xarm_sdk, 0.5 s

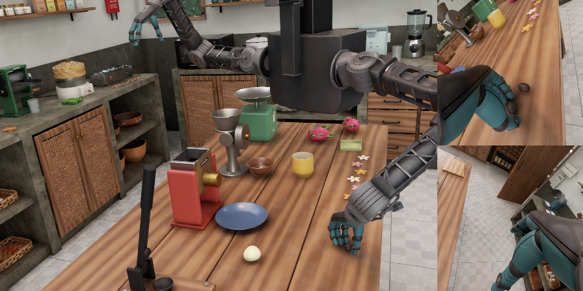R 355 -522 1381, 0 0 -100, 100 0 0, 96, tips 15 -12 123, 21 106 124, 4 106 125, -13 107 122. L 343 406 857, 0 1 -100, 42 91 0, 34, tips 15 -22 124, 21 -72 125, 4 -72 125, -12 -72 122. Base. Camera 1183 969 1548, -56 -75 -35, -77 63 -9
right.set_servo_cartesian([355.4, -521.5, 1380.6, -180.0, 0.0, 90.0])
right.set_gripper_position(850)
right.move_thumb(14.9, -12.0, 123.1)
right.move_index(21.1, 105.7, 124.2)
right.move_middle(3.9, 106.3, 125.3)
right.move_ring(-12.6, 106.7, 121.6)
left.set_servo_cartesian([342.7, 406.3, 856.6, 179.8, -0.3, 155.3])
left.set_gripper_position(304)
left.move_thumb(15.1, -22.3, 123.9)
left.move_index(20.8, -71.7, 125.2)
left.move_middle(3.9, -71.7, 124.9)
left.move_ring(-12.4, -71.9, 122.0)
base.move(0.0, 0.0, 0.0)

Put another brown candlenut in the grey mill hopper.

left.set_servo_cartesian([342.9, 406.1, 852.0, 179.8, -0.3, 155.4])
left.set_gripper_position(312)
left.move_thumb(15.2, -21.9, 124.0)
left.move_index(21.2, -71.6, 125.3)
left.move_middle(3.9, -71.5, 124.9)
left.move_ring(-12.5, -71.8, 122.0)
